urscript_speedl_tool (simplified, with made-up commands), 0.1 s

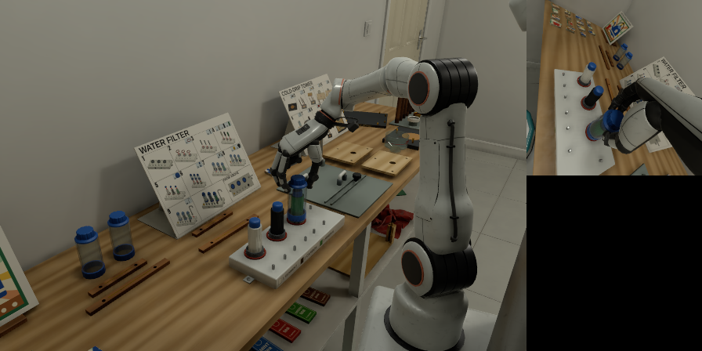R 101 577 1111, 0 100 0, -98 0 -21, 48, tips 21 32 176, 34 101 177, 8 100 177, -15 61 79, -31 60 73. Base. Camera 1517, 0 44 90, 100 0 0

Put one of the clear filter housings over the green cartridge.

speedl(in_tool([0.002, 0.002, -0.009, -0.01, 0.00, 0.73]), a=5)
rq_move(194)
set_thumb([0.000, 0.000, 0.000])
set_index([0.000, 0.000, 0.000])
set_middle([0.000, 0.000, 0.000])
set_ring([0.000, 0.000, 0.000])
set_little([0.000, 0.000, 0.000])
set_base([0.000, 0.000, 0.00])
